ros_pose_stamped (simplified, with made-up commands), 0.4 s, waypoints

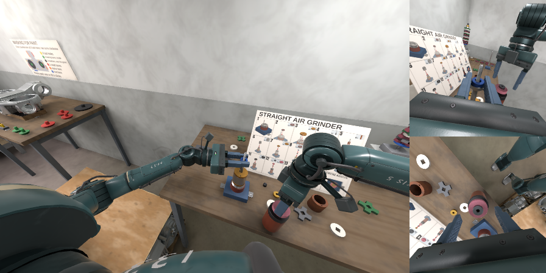R 386 -134 153, 0 -1 -100, -87 49 0, 75. L 476 2 195, 22 -97 0, -97 -22 0, 27. Base. Camera 111 28 558, 75 26 -61, 33 -95 0
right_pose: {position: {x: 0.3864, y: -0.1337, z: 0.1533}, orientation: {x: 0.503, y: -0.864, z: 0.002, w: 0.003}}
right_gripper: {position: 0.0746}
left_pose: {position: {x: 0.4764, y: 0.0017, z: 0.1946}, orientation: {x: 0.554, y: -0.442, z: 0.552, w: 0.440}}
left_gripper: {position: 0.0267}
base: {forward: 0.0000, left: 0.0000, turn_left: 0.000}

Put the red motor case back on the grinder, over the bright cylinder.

right_pose: {position: {x: 0.3864, y: -0.1338, z: 0.1534}, orientation: {x: 0.503, y: -0.864, z: 0.002, w: 0.003}}
left_pose: {position: {x: 0.4771, y: 0.0021, z: 0.1855}, orientation: {x: 0.554, y: -0.442, z: 0.552, w: 0.440}}
left_gripper: {position: 0.0000}
